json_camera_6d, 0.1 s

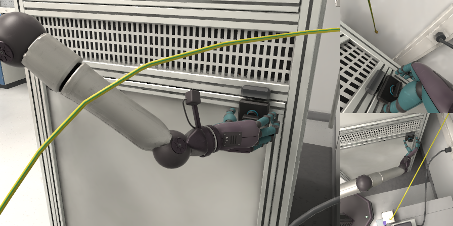R 191 4 804, 40 -34 85, 91 15 -38, 82, tips 15 2 126, 21 97 127, 4 101 126, -12 99 122, -28 99 105. Camera 1529, 0 -93 -38
{"arm": {"position": [0.191, 0.004, 0.804], "rotation": [-0.001, -0.927, -0.375, 0.915, 0.150, -0.375], "gripper": 0.082, "thumb": [0.015, 0.002, 0.126], "index": [0.021, 0.097, 0.127], "middle": [0.004, 0.101, 0.126], "ring": [-0.012, 0.099, 0.122], "little": [-0.028, 0.099, 0.105]}}

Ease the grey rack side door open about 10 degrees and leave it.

{"arm": {"position": [0.198, -0.002, 0.819], "rotation": [-0.001, -0.927, -0.374, 0.913, 0.151, -0.378], "gripper": 0.083, "thumb": [0.015, -0.002, 0.124], "index": [0.021, 0.097, 0.125], "middle": [0.004, 0.097, 0.125], "ring": [-0.012, 0.095, 0.122], "little": [-0.028, 0.097, 0.106]}}
